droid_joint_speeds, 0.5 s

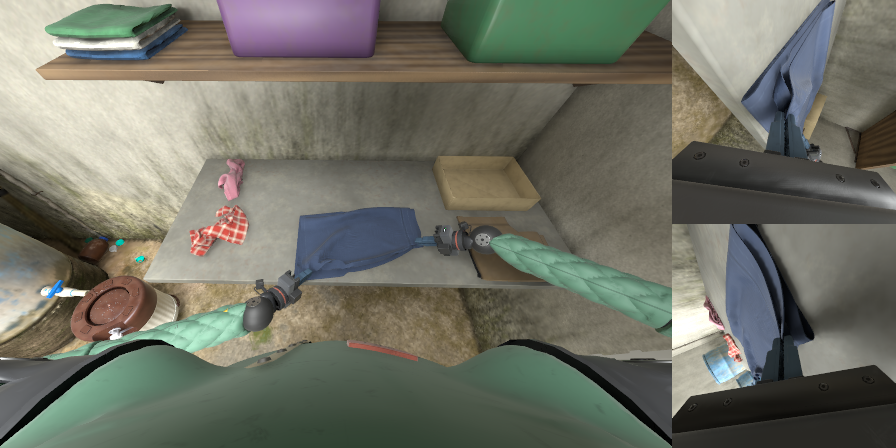R joints 4 71 -41 119 94 -27 -141, 546 -309 858, 34 71 -62, -27 -56 -78, 3. L joints 0 55 -62 133 -35 -34 -23, 425 95 853, 72 -56 -41, 32 -25 91, 3. Torso joints 825. Base. Head 0 55. Camera 129 -2 1573, 57 0 -82, 0 -100 0

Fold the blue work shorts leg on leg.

[-0.16, 0.02, 0.16, -0.01, 0.41, 0.09, -0.39, 1.00, -0.08, 0.13, 0.09, 0.05, -0.08, 0.11, 0.11, 1.00, 0.000, 0.000, 0.000, 0.000, 0.00, 0.00]
